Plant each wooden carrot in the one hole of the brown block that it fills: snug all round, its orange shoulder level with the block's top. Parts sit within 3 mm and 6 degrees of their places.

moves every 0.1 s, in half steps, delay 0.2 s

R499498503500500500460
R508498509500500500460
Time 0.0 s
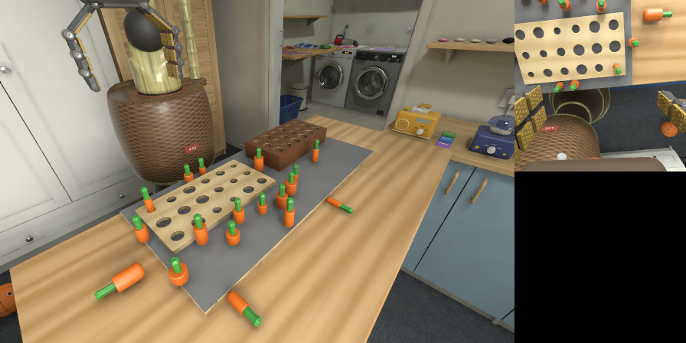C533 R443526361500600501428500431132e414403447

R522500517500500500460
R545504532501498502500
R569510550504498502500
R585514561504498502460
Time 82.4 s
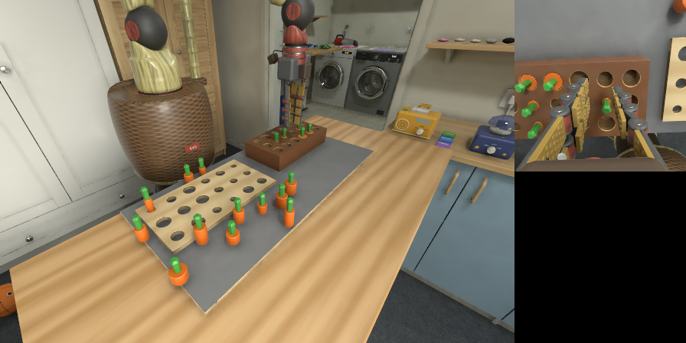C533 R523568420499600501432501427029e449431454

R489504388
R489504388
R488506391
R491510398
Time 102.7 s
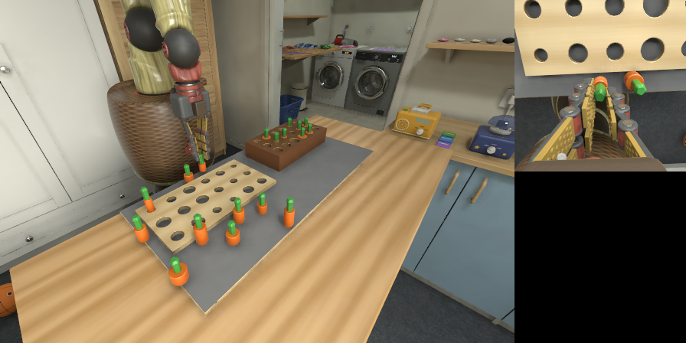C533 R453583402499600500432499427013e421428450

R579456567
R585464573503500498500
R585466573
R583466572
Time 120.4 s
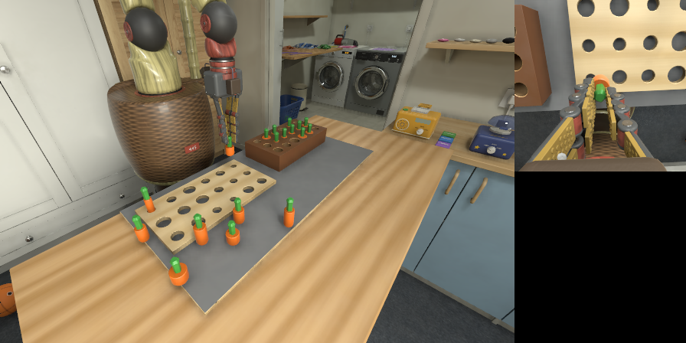C533 R478572405498600499432498427013e430421450

R596480543
R596482543
R593486542
R586490539
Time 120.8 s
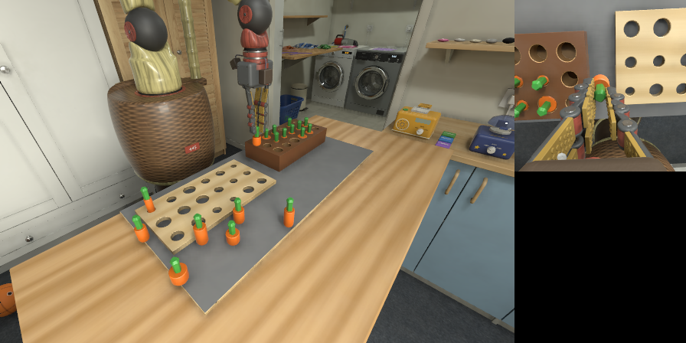C533 R496569413498600499432498427013e439421452

R576496534
R550508521
R525514511
hold
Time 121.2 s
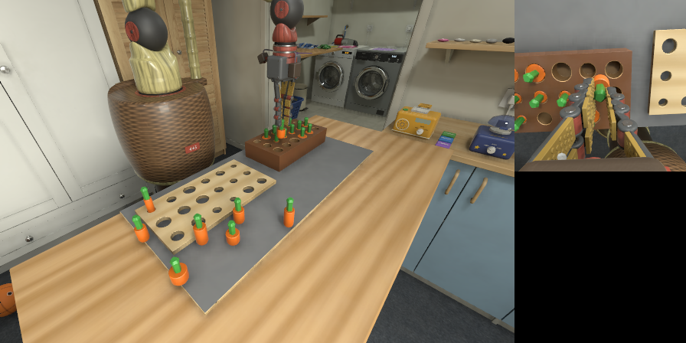C533 R515567421498600500432499427013e449424453

hold
hold
hold
R498510501
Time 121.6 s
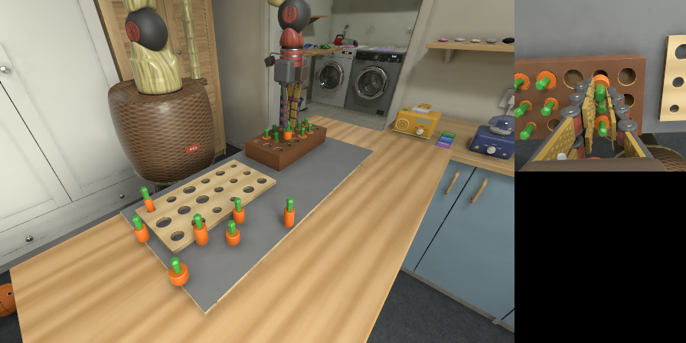C533 R520569423499600500432500427013e452426453

R498518501
R497522499
R497518499
R496520500
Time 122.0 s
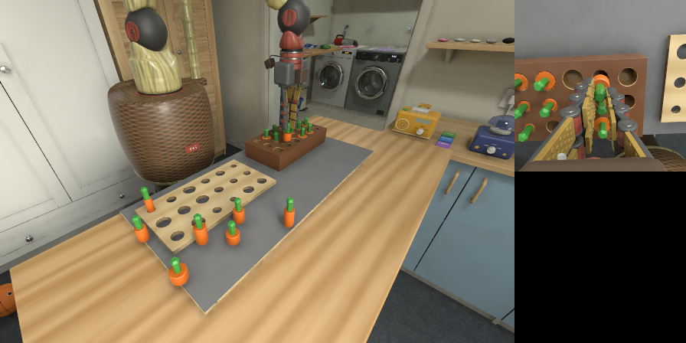C533 R520571423499600500432499427013e453427452

R497522502
R497526502
R497528499499500498516
R499522498
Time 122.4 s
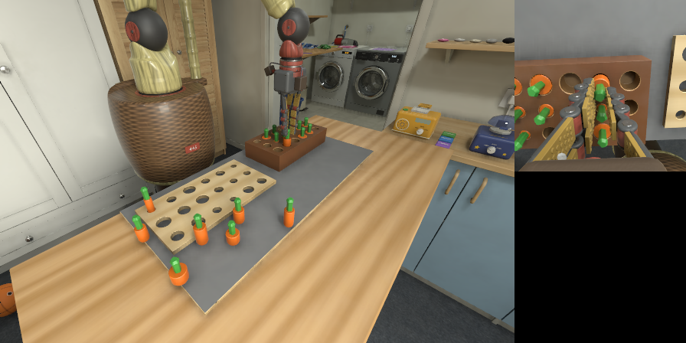C533 R520576423499600500432500427013e455429451

R497510499
R498502501
hold
hold
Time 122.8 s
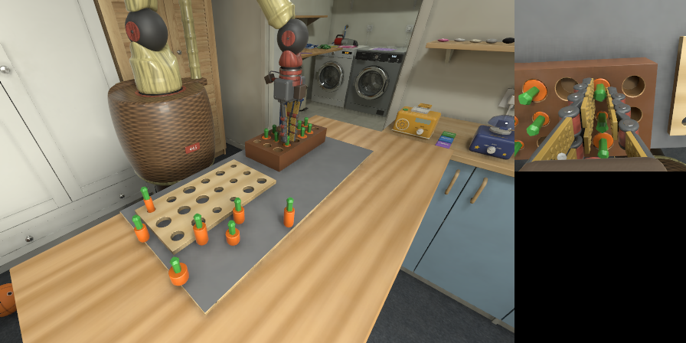C533 R521582423499600500432499427018e458432450

R497496499
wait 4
R496494500
hold
hold
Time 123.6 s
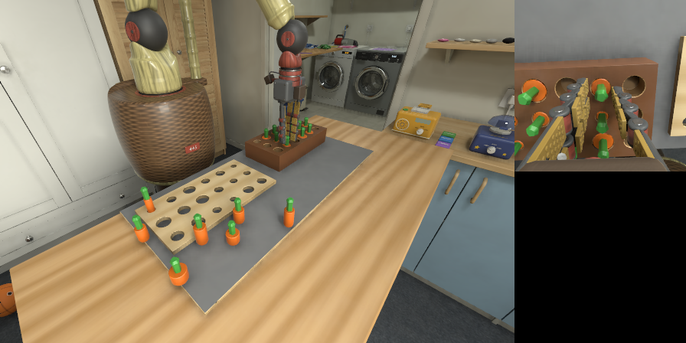C533 R520582423500600500432500427029e458432450

hold
R497482499
R496464498
R497440490
R494430478
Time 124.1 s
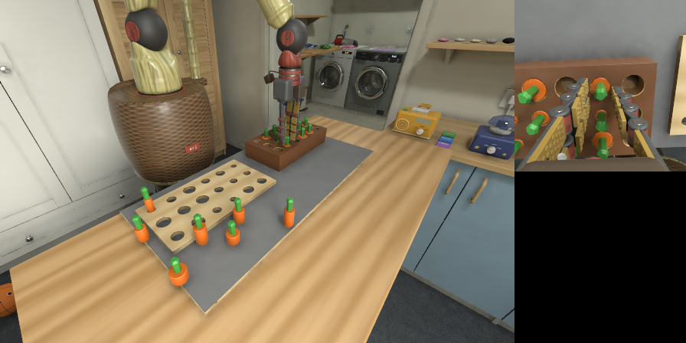C533 R520581423500600500432499427029e457431451

R495446452
R494474427
R493494406501500502500
R494498396
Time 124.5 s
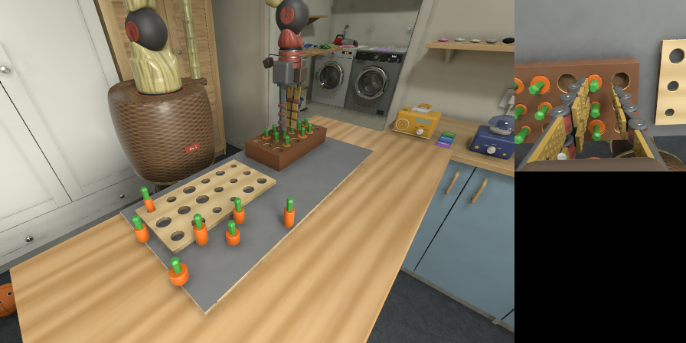C533 R520569418500600499432500427029e451426451

R490498394
R490496394
R489498395
R490498394
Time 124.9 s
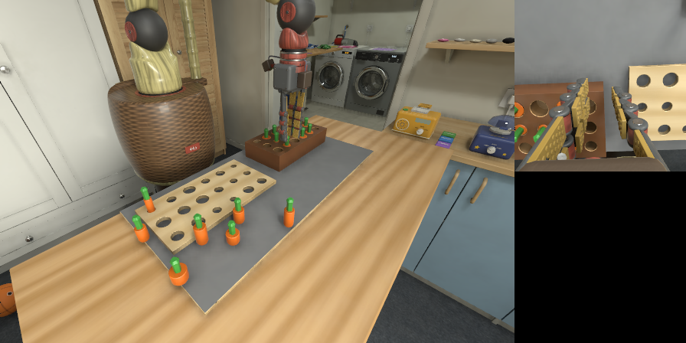C533 R518568397500600501432500427029e453429441

R490500394
R492498393
R493498395
R491498396
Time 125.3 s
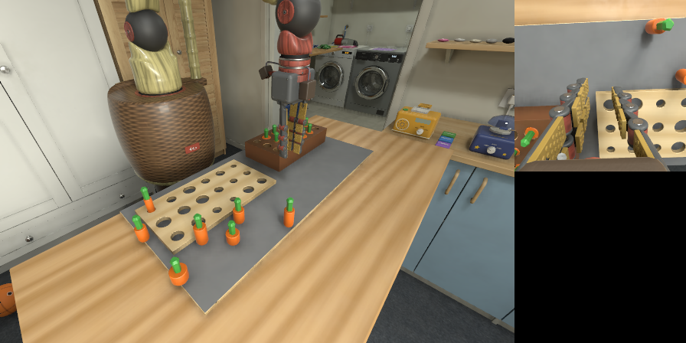C533 R516569375500600501432501427029e455433429

R490504406
R493510418
R495518452
R498522480
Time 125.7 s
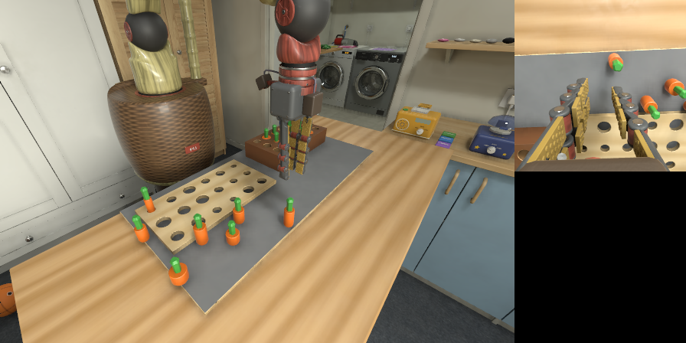C533 R514570353500600501432501427029e456440417

R497514499
R498502501
hold
hold
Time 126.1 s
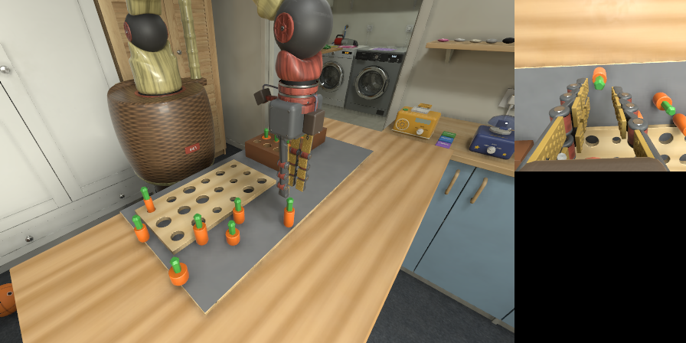C533 R514574346500600501432500427029e457444412

hold
hold
R499508503
R498522504
R498534504
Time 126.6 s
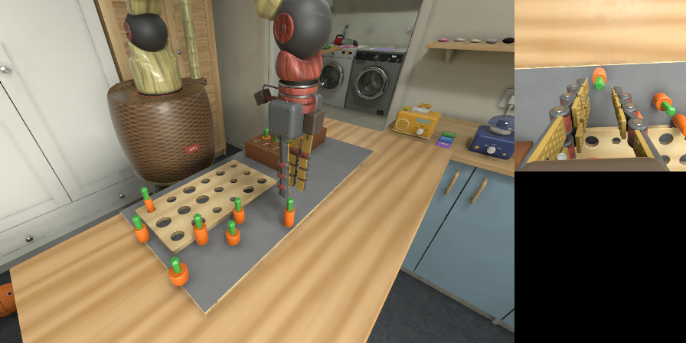C533 R514574346500600500432500427029e457444413

R498534501500500500471
R498530501
R497520499
R497510502
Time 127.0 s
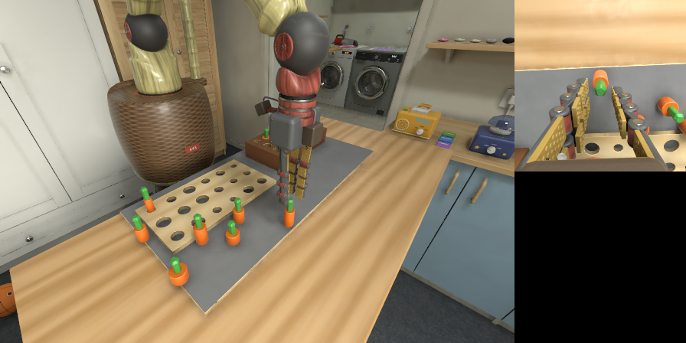C533 R514581347499600500432500427029e459448411

hold
hold
R497496499
hold
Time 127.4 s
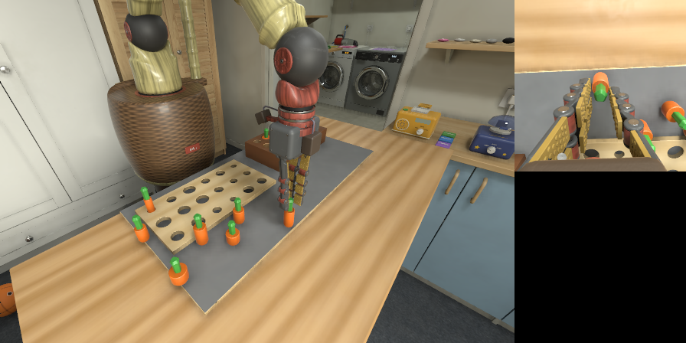C533 R514584347499600500432500427019e459450410

hold
hold
R498482501
R497464507
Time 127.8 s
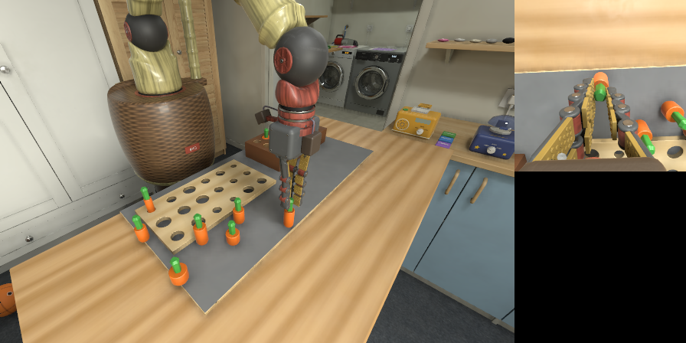C533 R514584346499600500432500427014e459450410

R492450526
R486446550
R478452576
R475460594
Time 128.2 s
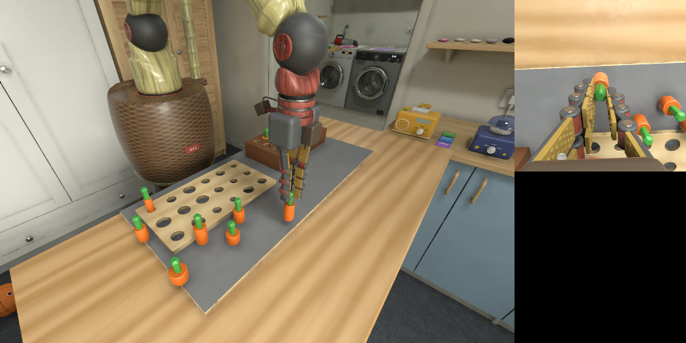C533 R513578348500600500432500427013e458445413

R474472604
R474476604
R472480605
R472480605
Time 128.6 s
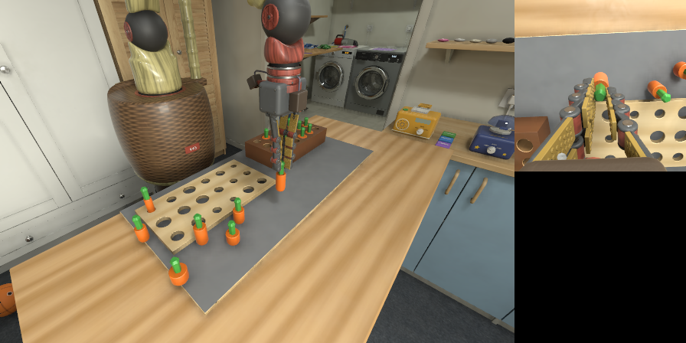C533 R509570367500600499432499427013e452434426

R471478604
R471478604
R472480605
R472482605
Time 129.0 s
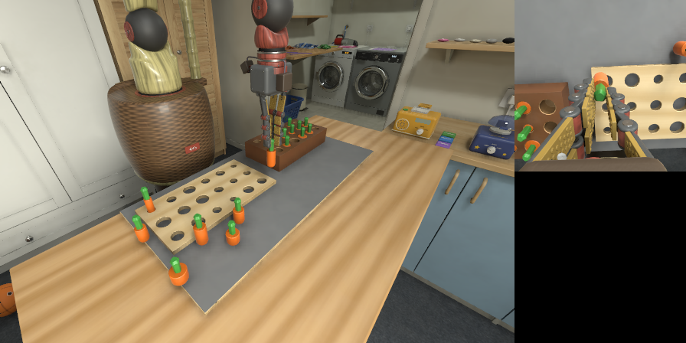C533 R505566389500600499432499427013e445425439

R470482606
R472484605
R474490597
R477496586
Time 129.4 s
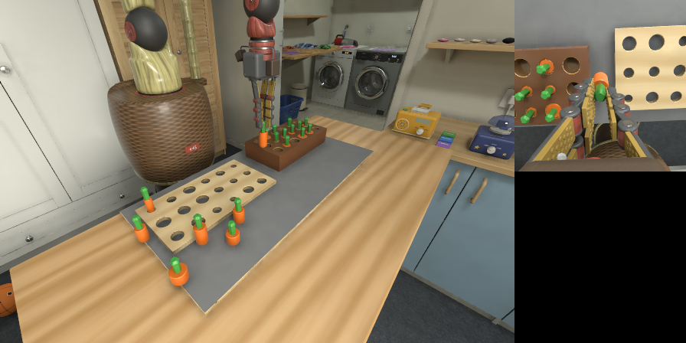C533 R500563408500600499432499427013e437418452

R484506559
R490514529
R496512509
hold
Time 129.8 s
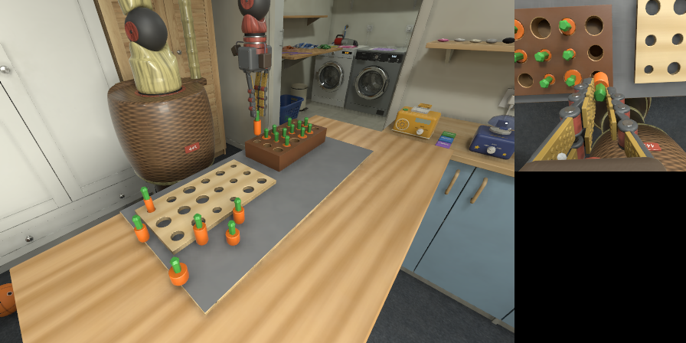C533 R496562429499600499432499427013e432416460

hold
Re490508503
hold
R497496499
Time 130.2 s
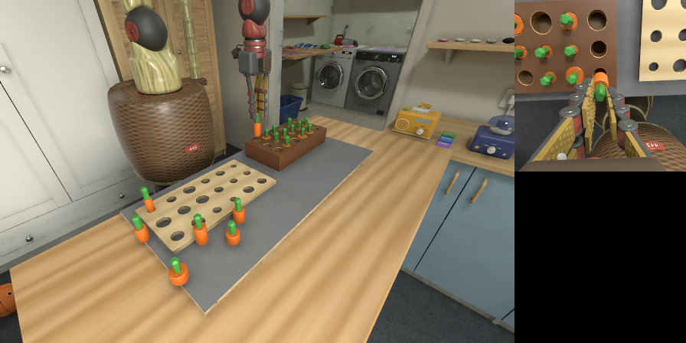C533 R496564430499600500432500427013e433416460

R497498499
R500508500
R498518501
R498520501
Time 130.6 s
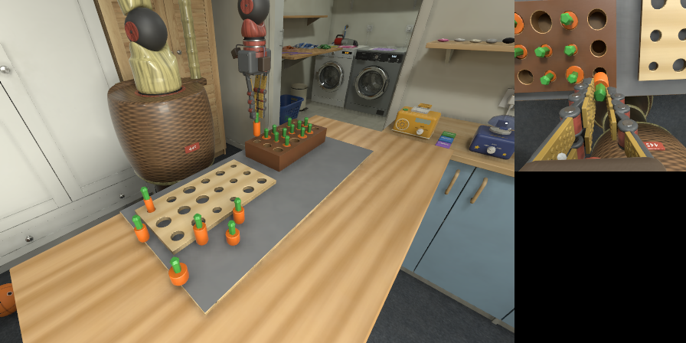C533 R496564430499600500432500427013e432417460

R497518499
R497518499
R496524500
R496532500
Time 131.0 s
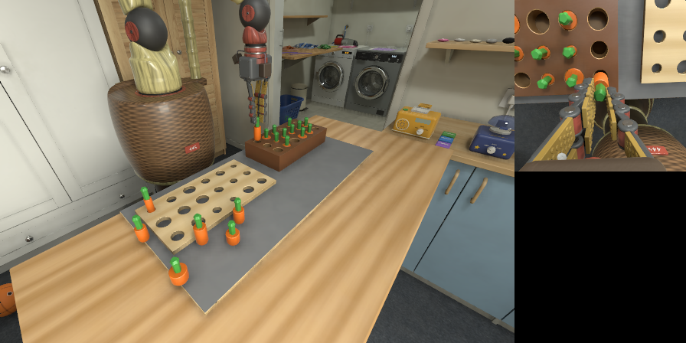C533 R496568430499600500432499427013e435419459

R498540501
R498538501
R497532499499500498515
R496522500
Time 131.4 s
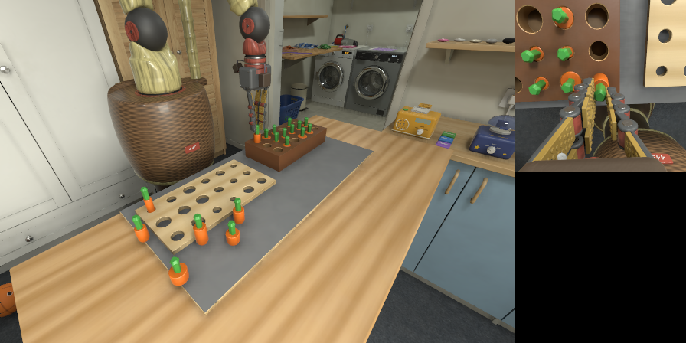C533 R496576430499600500432499427013e440422457

R496510500
R497502499
hold
hold
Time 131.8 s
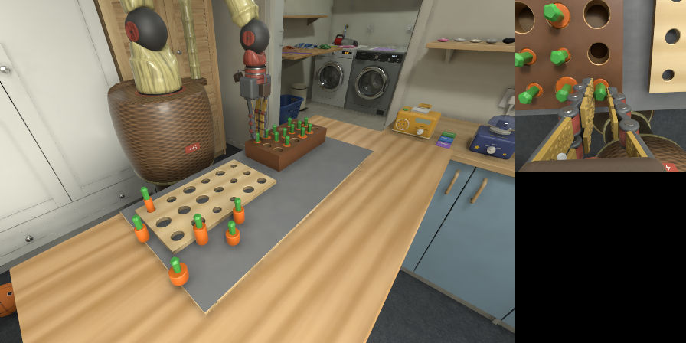C533 R496581430499600500432500427019e443425455

hold
hold
hold
R497482502e490498503
R496464498e479488508
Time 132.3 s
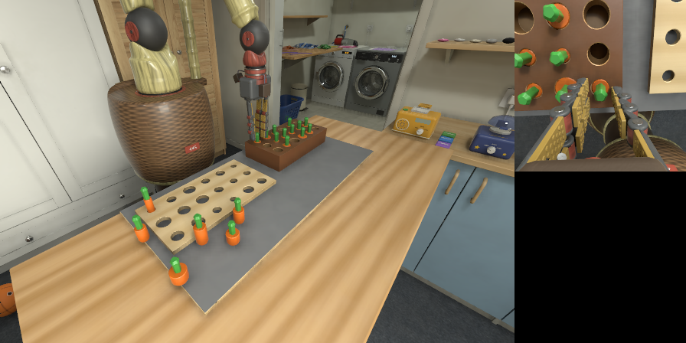C533 R496582430500600500432500427029e443425455

R494442482e467480508
R494430462
R491440433
R489460411
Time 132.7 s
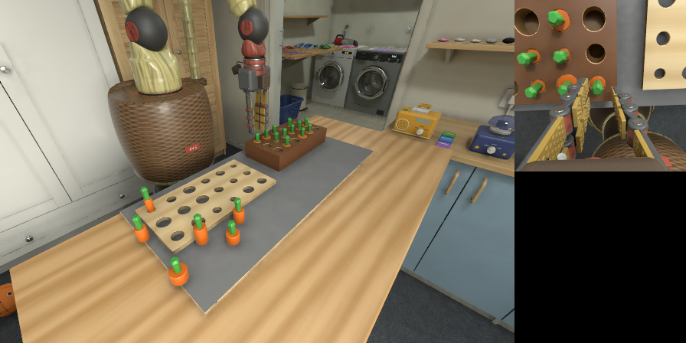C533 R495573428500600500432500427029e438422457

R487482396
R487494393
R486504394
R484506395
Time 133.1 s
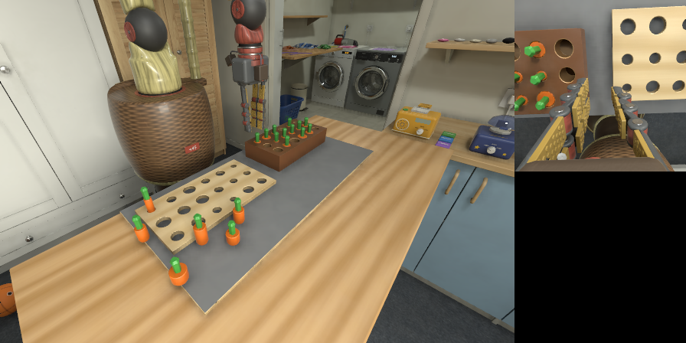C533 R493566409500600501432501427029e435420453

R484508395
R483506394
R485508393
R486508394
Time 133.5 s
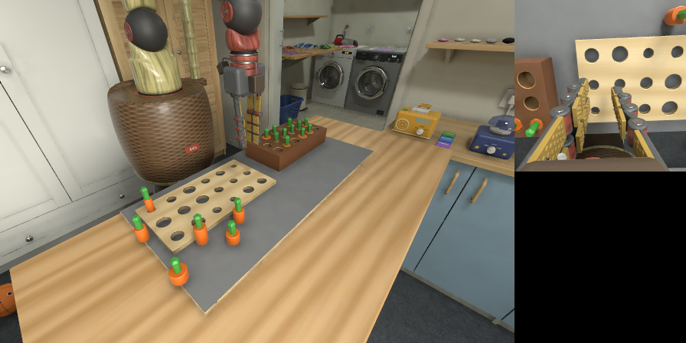C533 R490568387500600501432501427029e438423441

R486510394
R484512395
R485516402
R488522414
